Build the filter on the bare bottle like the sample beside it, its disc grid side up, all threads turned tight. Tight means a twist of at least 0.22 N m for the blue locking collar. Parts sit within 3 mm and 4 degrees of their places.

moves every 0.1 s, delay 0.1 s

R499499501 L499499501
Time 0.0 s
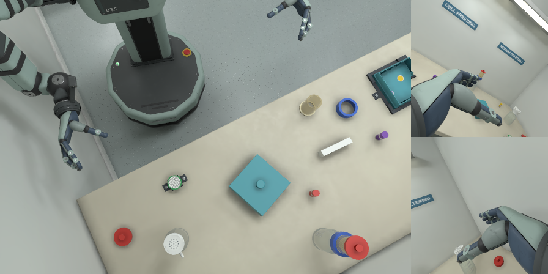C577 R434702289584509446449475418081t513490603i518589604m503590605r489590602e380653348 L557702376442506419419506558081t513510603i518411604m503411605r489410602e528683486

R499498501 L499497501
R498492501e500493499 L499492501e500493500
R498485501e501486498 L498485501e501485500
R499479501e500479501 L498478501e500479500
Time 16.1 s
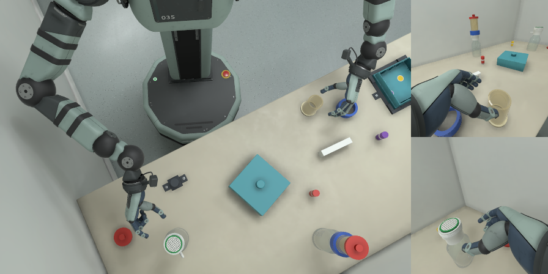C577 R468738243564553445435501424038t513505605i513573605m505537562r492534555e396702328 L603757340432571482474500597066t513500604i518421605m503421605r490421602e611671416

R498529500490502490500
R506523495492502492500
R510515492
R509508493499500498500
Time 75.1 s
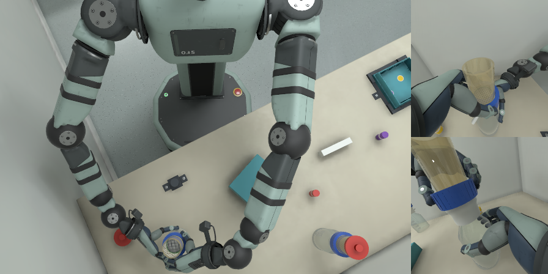C577 R483759229593535512513500401063t513502604i518577606m503578605r489577602e418702302 L485737230451577542565500576059t513496605i517425606m503424605r489428602e551679293

Rt501527498i499485500
Rt501526498m500493500r500496500
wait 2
Lt499491500i500505500m500503500r500501500
R501499502500502500500 L501498503499499501500t501500500i499500500m500500501r500499500
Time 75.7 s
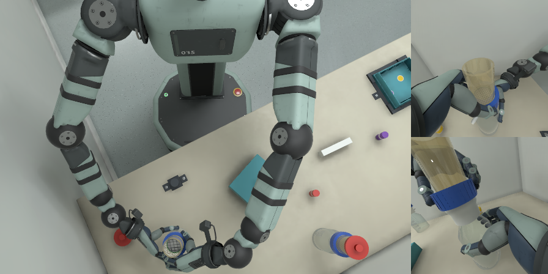C577 R483759229593535512513500401063t513502604i518577606m503578605r489577602e418702302 L485737231451577542565500576059t513496605i518425606m503424605r489428603e552678293

R501499502500503500500 L501498503499498501500t500501500i500499500m500499500
R501498502501502500500i500486500 L502498502500497500500r500499500
R501498502501503500500 L502498502500497500500t500501500i500499500m500499499r500499500
R500499502500504500500 L502499503500496500500i500499500m500498500r500498500
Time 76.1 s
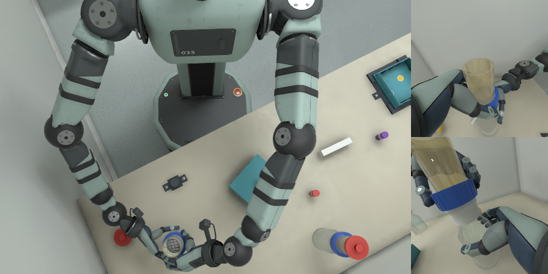C577 R484759229593535509510501400063t513502604i518577606m503578605r489577602e417701302 L485737231450577540563500578063t512499605i518423606m503423606r489426603e553676293

R500499502499511500500 L502499503500489500500t501505500i500495500m500494500r500494500e515488500
R501498503500522500500e487500508 L502499503500478500500t500506500i500494500r500490500
R502498505500529500500 L502499504500471501500
R503498507500534500500 L502499506500466501500
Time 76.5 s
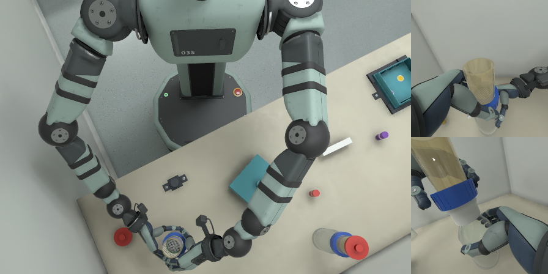C577 R483759229593535492491500400063t513502604i518577606m503578605r489577602e413700304 L485737231443577530547500588073t513503605i518418606m503418606r489420603e560669293

R503498506500540500500 L502499506501460500500
R503498505499543500500 L501499505501457500500
R504498504499544500500 L501500504500456500500
R505499504500545500500 L500500504500456500500
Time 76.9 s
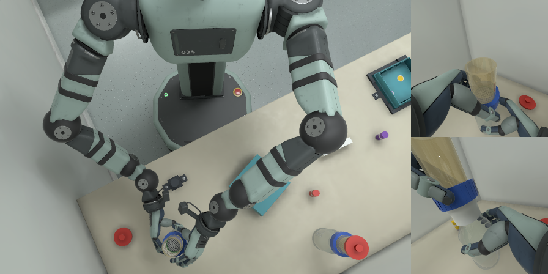C577 R483759230574535443439500421063t512502604i518577606m503578605r489578602e415707306 L486737232436576495492499600076t512505605i518417606m503417605r489416603e563661294

R506500504501545500500 L499500504500455500500
R508500504500544500500e586511493 L498499503499456500500
R506499503499532500500e562503497 L498500504500468500500
R503498502499515500500
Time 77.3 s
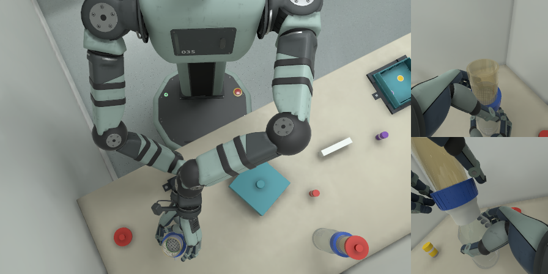C577 R484759230524535410403500475063t514502604i519577606m504578605r490578602e446715302 L486736231452576456433500574076t512505605i518417606m503417605r489416603e543667294

Rt500525498i498486500 L500501501500496500500
hold
L501500502
hold
